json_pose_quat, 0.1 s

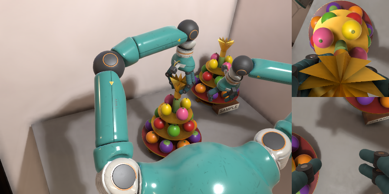R 466 -276 213, 39 -1 -92, -4 -100 0, 52, tips 0 -35 146, 12 34 147, -12 34 147. L 445 -77 309, 0 0 -100, 79 62 0, 21, tips 0 22 144, 12 -16 145, -12 -16 145. Base. Camera -392 331 967, 75 -25 -61, -27 -96 6
{"right": {"position": [0.466, -0.276, 0.213], "rotation": [0.002, 0.980, -0.020, 0.199], "gripper": 0.052, "thumb": [0.000, -0.035, 0.146], "index": [0.012, 0.034, 0.147], "middle": [-0.012, 0.034, 0.147]}, "left": {"position": [0.445, -0.077, 0.309], "rotation": [0.002, -0.439, -0.899, 0.000], "gripper": 0.021, "thumb": [0.000, 0.022, 0.144], "index": [0.012, -0.016, 0.145], "middle": [-0.012, -0.016, 0.145]}, "base": [0.000, 0.000, 0.000]}

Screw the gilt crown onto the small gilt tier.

{"right": {"position": [0.467, -0.275, 0.213]}, "left": {"position": [0.445, -0.077, 0.302], "gripper": 0.006, "thumb": [0.000, -0.003, 0.132], "index": [0.012, 0.005, 0.136], "middle": [-0.012, 0.005, 0.136]}}
